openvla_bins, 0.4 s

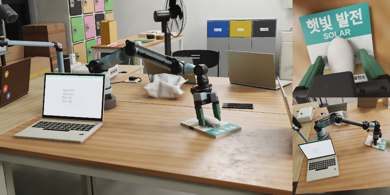R 266 96 1524, 19 98 5, -82 18 -55, 81. Camera 543, -4 -96 -27

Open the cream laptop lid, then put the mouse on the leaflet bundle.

119 89 126 128 128 128 255
